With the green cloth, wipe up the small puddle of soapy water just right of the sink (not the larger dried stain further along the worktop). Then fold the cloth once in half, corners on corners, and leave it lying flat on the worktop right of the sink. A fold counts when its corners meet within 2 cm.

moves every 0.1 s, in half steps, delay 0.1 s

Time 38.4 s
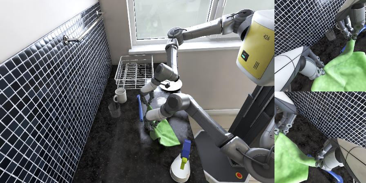C540 R503665414501600495402500481000t517540635i526554636m506554637r489551632e562595502 L508665370499600500599501484000t517459635i526445636m504446636r489448632e593632301

Rt506545475 Lt506456476
Rt506545475 Lt506456476
Rt506545475 L500510502501500504500t506456476
Rt506545475 L500528502502500508500t506456476e513512501
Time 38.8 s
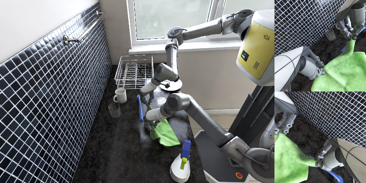C540 R503665414501600495402500481000t517540635i526554636m506554637r489551632e562595502 L508665370499600500599501484000t517459635i526445636m504446636r489448632e593632301

Rt506545475 L509538504501500512500t506456476
Rt506545475 L524538507501500516500t506456476
Rt506545475 L537536512503500516500t506456476
Rt506545475 L542532514503500514500t506456476
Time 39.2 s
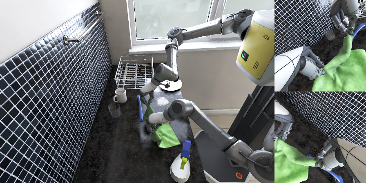C540 R503666414501600495402500481000t517540635i526554636m506554637r489551632e562595502 L510673371490599501598510484000t517459635i526444636m504446636r489448632e599636301

R502498502t506545475 L542532514500500510500t506456475
Rt506545475 L537534512t506456475
Rt506545475 L531534512500500500500t506456475
Rt506545475 L525532511501500496500t506456475
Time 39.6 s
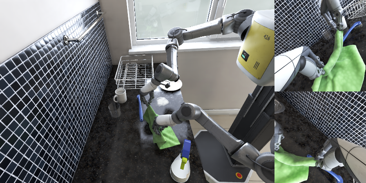C540 R503665414501600495402500481000t517540635i526554636m506554637r489551632e562595502 L518680373484599502598516484000t517459635i526444636m504446636r489448632e609643302

Rt506545475 L518520506t506456475
Rt506545475 L509508502t506456475
Rt506545475 Lt506456475
Rt506545475 Lt506456475
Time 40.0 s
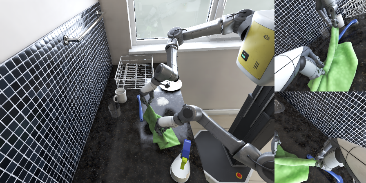C540 R503666414501600495402500481000t517540635i526554636m506554637r489551632e562595502 L521684374486599502598514485000t517459635i526444636m504446636r489448632e612646303

Rt506545475 Lt506456475
Rt506545475 Lt506456475
Rt506545475 L496498501t506456475
Rt506545475 L482496502500500498500t506456475
